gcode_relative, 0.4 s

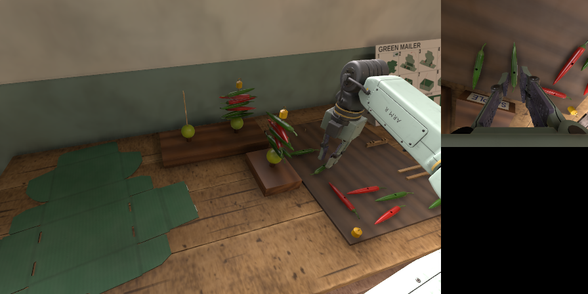R 748 -233 920, 0 0 -100, -72 -70 0, 21. Base. Camera 240 12 1357, 75 11 -65, 15 -99 0

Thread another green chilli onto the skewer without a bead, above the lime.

G91 G1 X-0.5 Y-0.2 Z-7.2
